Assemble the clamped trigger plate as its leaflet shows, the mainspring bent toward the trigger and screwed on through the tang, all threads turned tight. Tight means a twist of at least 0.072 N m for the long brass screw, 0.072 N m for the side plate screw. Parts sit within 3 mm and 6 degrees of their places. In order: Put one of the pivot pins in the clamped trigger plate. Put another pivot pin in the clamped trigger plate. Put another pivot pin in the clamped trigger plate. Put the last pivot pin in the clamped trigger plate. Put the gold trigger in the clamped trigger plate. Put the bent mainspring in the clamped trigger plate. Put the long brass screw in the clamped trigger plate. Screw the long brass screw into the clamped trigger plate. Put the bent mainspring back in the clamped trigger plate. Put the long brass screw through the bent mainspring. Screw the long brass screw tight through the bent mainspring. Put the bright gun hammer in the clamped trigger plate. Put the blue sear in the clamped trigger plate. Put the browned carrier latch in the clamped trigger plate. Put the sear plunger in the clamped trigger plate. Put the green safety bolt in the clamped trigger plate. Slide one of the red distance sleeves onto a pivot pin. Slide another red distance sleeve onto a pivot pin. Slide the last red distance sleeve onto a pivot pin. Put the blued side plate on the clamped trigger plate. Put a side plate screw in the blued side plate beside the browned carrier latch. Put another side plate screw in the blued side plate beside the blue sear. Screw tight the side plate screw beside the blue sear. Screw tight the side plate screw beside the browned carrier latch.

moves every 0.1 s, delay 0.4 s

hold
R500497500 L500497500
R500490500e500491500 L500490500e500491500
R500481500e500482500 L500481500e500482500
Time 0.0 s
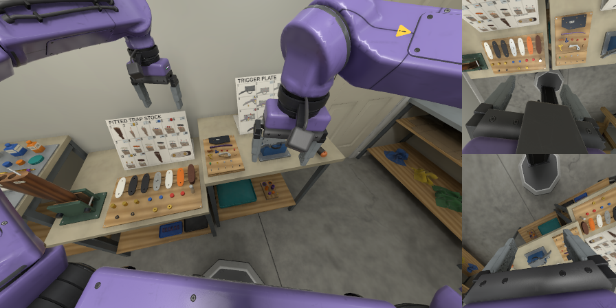C550 R526566307500600500401500510094e599519266 L446569364500600500599500490094e416516286

R500474499e500475500 L500474500e500475500
R500474499e500474500 L500474499e500474500
R500478499e501476500 L500478499e499476500
R500487500e501484501 L500487500e499484500
hold
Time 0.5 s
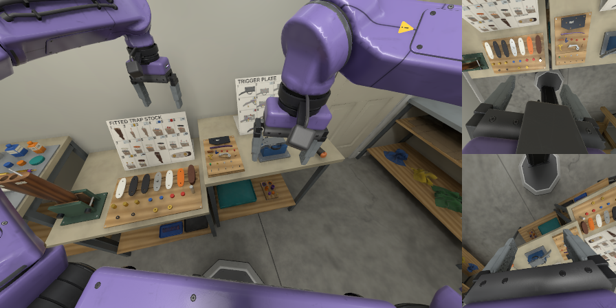C550 R526565307500600500401500510094e599518266 L446568364500600500599500490094e416515286

hold
hold
R500499500
hold
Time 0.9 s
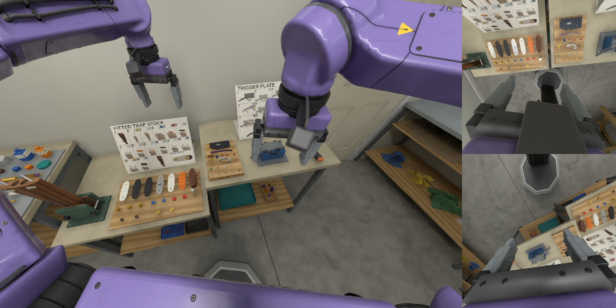C550 R526566307500600500401500510094e599519266 L446569364500600500599500490094e416516286

hold
B501500506
B502500518
B504500533
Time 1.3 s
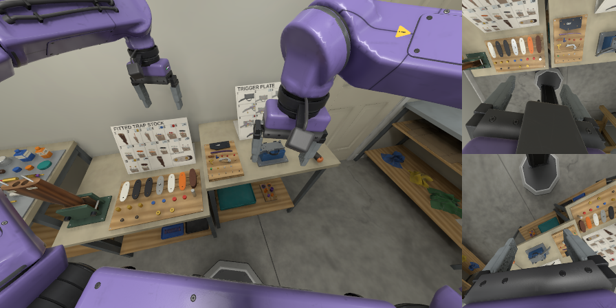C550 R526566307500600500401500510094e599519266 L446569364500600500599500490094e416516286

R498500501 L497500500 B506500547
B508500558
R497500501 B509501567
B510501573
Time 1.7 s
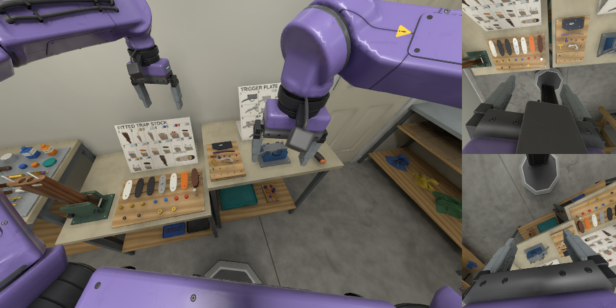C550 R526566307500600500401500510094e598519266 L446569364500600500599500490094e415516286

L499500499 B510501575
B509501573
B509501569
B508501561
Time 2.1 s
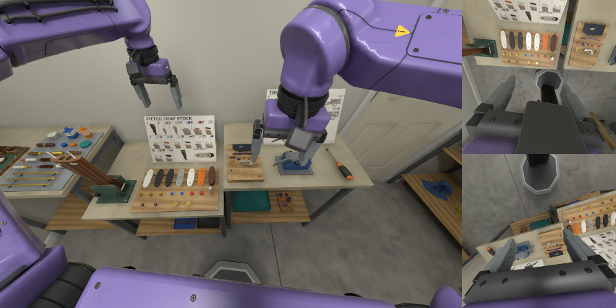C550 R526566307500600500401500510094e599519266 L446569364500600500599500490094e415516286

B507500551
L502499500 B505500539
B504500526
R502499499 L503499500
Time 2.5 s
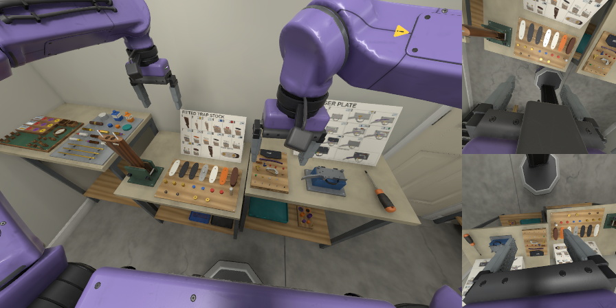C550 R526566307500600500401500510094e600519264 L446569364500600500599500490094e417516287

L503500500
R502500499
R502500499
hold
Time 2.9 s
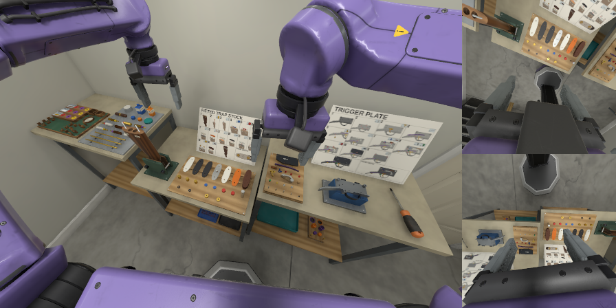C550 R526566307500600500401500510094e599519266 L446569364500600500599500490094e416516285

L499500500
R499500500
hold
hold
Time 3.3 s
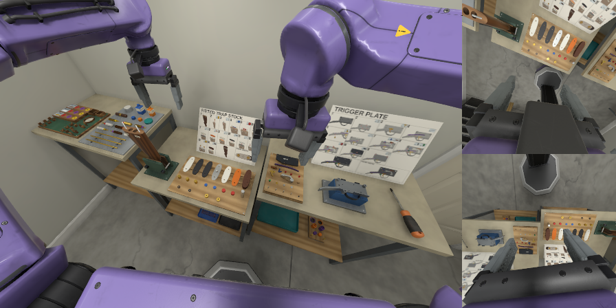C550 R526566307500600500401500510094e599519266 L446569364500600500599500490094e415516286

R507513504500501500460
R514527508500501500460
R522543513500502500460
R528553517500502500460
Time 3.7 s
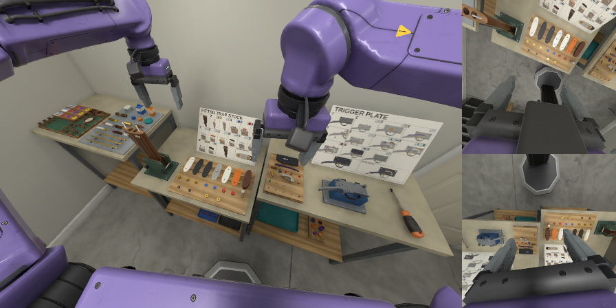C550 R526566307500600500401500510094e599519266 L446569364500600500599500490094e416516286

R531559519500503500500
R532562519500503500500
R532563519500503500500
R532564519500503500500
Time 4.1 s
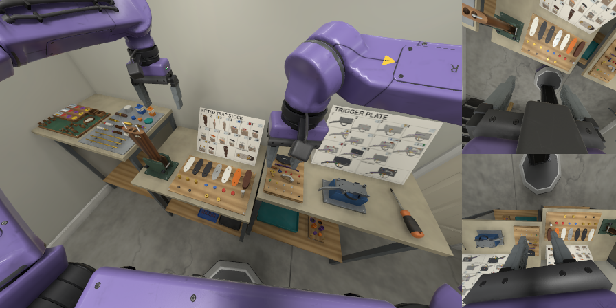C550 R533579311500600500401500512016e605525267 L446569364500600500599500490094e416516286

R532564519500503500500
R532564519501503500500
R532564519501503500500
R532564519501503500500
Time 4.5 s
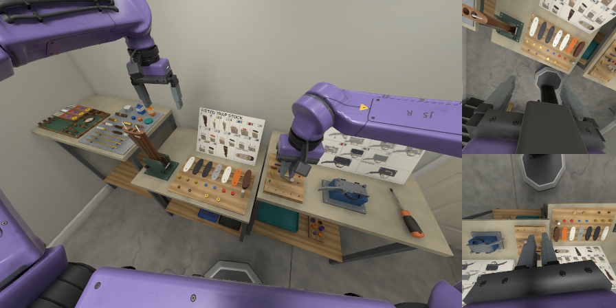C550 R544601318500600499401500516014e612534270 L446569364500600500599500490094e416516286

R531564519501503499500
R530562518501503499500
R527557516
R523550514500502500500
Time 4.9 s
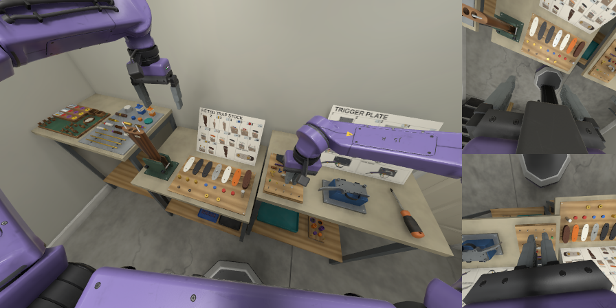C550 R555623324499600500402499519014e616544272 L446569364500600500599500490094e416516286

R518541511
R513532509501502500500
R507519505501501500500
hold
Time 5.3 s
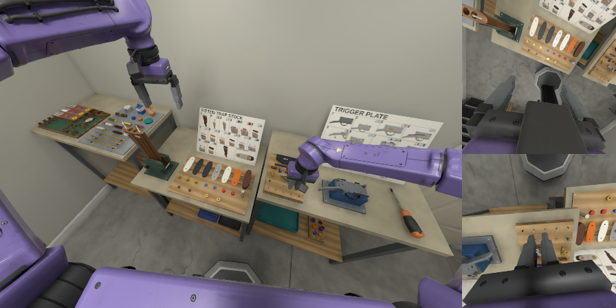C550 R565646330500600499403500522014e617553275 L446569364500600500599500490094e416516286

hold
R500500500
hold
R500501500
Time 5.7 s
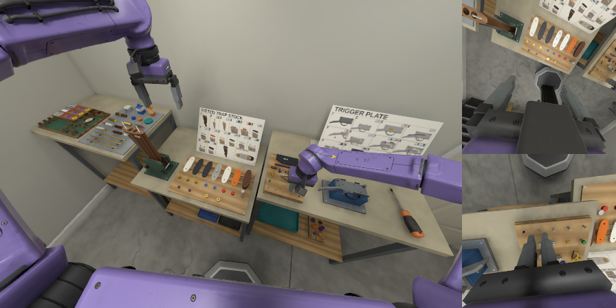C550 R568653332500600500403500523014e617557277 L446569364500600500599500490094e416516286

R500506501
R500511501
R500514501
R500513500
R500509500
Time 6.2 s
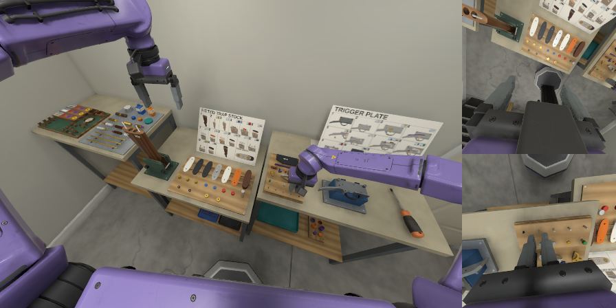C550 R568654332500600500403500523014e617557278 L446569364500600500599500490094e416516286

hold
hold
R500500500500500500486
hold
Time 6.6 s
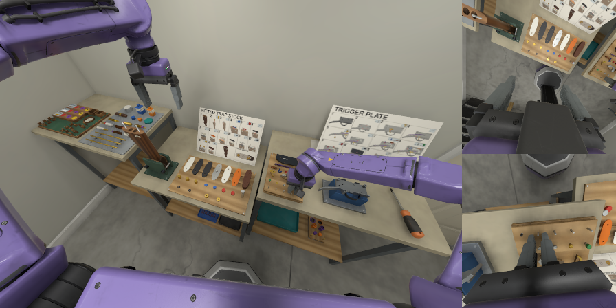C550 R568658332500600500403500523014e616559279 L446569364500600500599500490094e416516286

hold
hold
hold
hold
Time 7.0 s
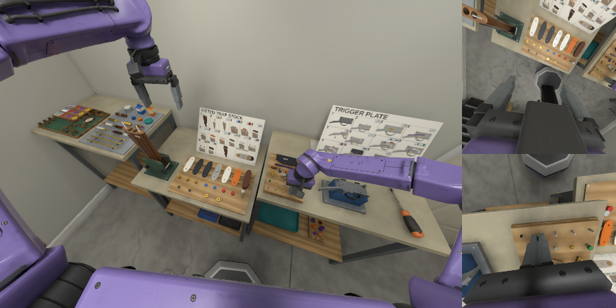C550 R568658332500600500403500523003e616559279 L446569364500600500599500490094e416516286

R500493500
R501484500
R503473500500501500500
R508465499500503500500
R521458498500508500500
R535455497500514500500
R550460496500520500500
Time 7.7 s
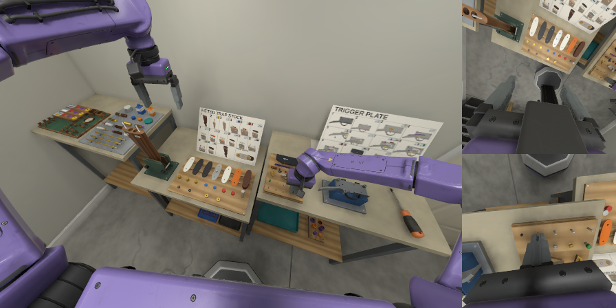C550 R568655332500600500403500524003e617557277 L446569364500600500599500490094e416516286

R561469495499524500500
R568479495499527499500
R571487495499528499500
R572495495499528499500
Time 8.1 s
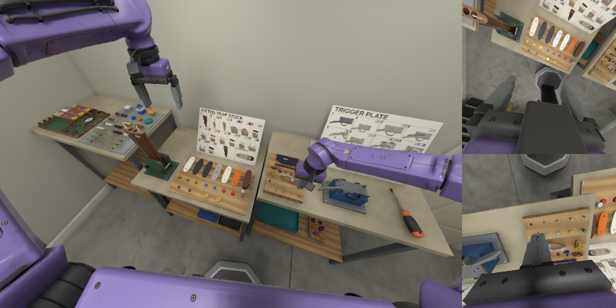C550 R576640332500600501406499534003e623552267 L446569364500600500599500490094e416516286

R571501495500528499500
R565507495500526499500
R556512495500522499500
R540517497499516499500
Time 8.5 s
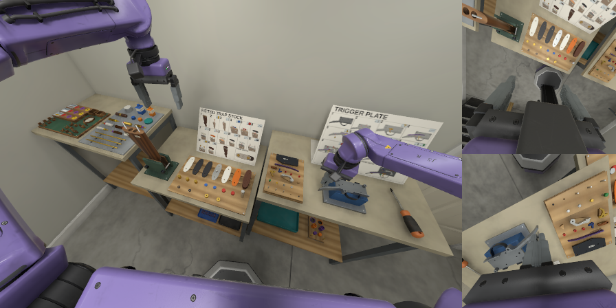C550 R599633330499600501421499562003e629556253 L446569364500600500599500490094e416516286

R526519498499510499500
R512515499
hold
R501502500
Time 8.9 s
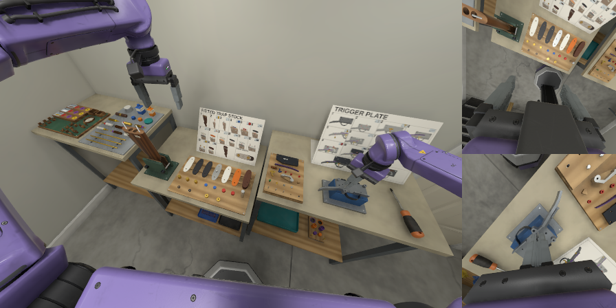C550 R620635328500600500443499582003e631560247 L446569364500600500599500490094e415516286

hold
hold
R500502500
R500504500
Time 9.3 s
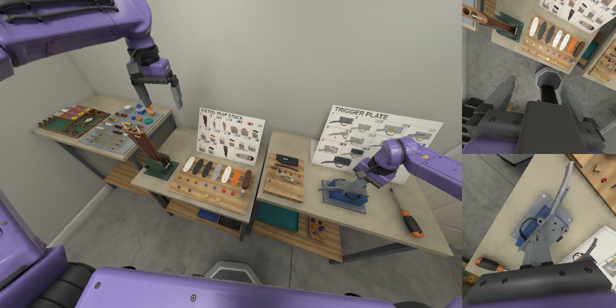C550 R625640328500600500448500585003e632561248 L446569364500600500599500490094e416516286

R500505500
R500505500
R500505500
R500506500501500500500
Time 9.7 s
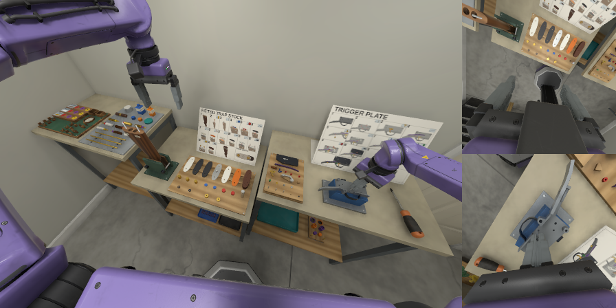C550 R625641328500600500448501585003e631561248 L446569364500600500599500490094e416516286

R500505500
hold
hold
R500500500500500500510
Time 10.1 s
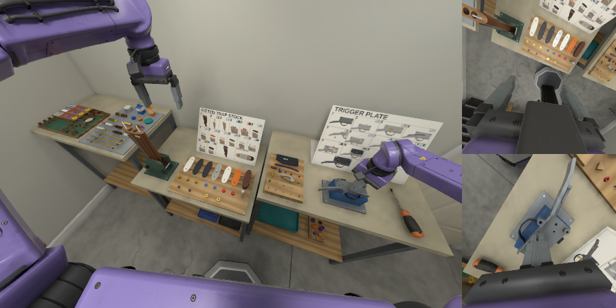C550 R625643328500600500448500585003e632561249 L446569364500600500599500490094e416516286

R500500500500500500507
hold
hold
hold
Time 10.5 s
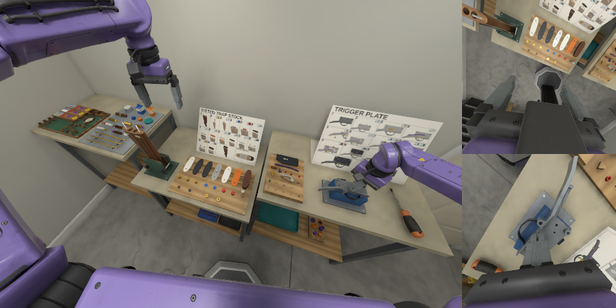C550 R625643328500600501448500585012e632561248 L446569364500600500599500490094e416516286

R500495500
R498489500
R489482501500496500500
R476479502500492500500
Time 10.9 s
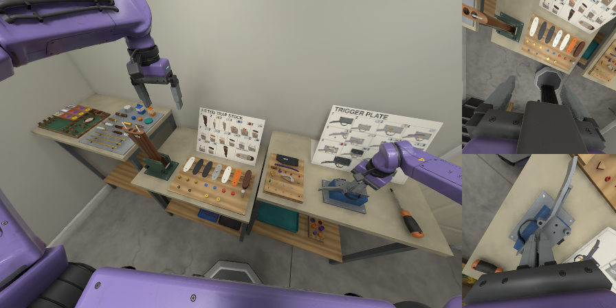C550 R625643328500600500448500585009e632561248 L446569364500600500599500490094e416516286

R457483504500485500500
R442490506500481500505
R432499507499477500500
R428504507499476500500e487488532
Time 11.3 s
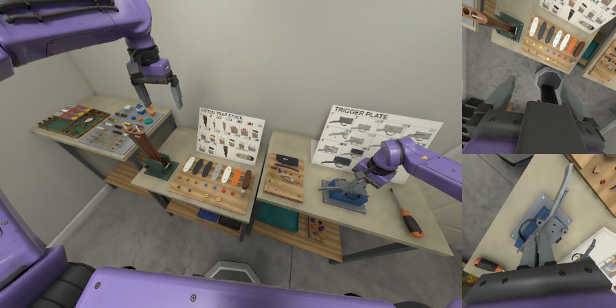C550 R622638328500600501444500583009e631560248 L446569364500600500599500490094e415516286

R427509507500475501500
R427513507500475501500
R429517507500475501500
R431520506500476501500
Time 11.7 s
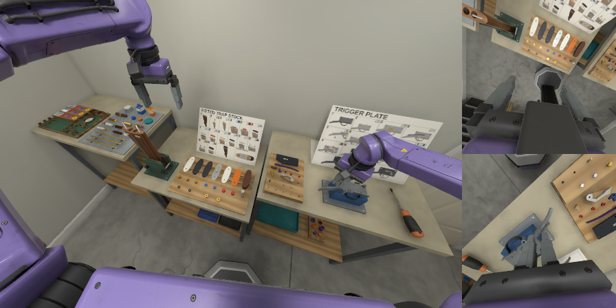C550 R597636331501600500423501564014e628555256 L446569364500600500599500490094e416516286

R439523506500479501500
R448526505501482501500
R463526504501487501500
R476525502501492501500
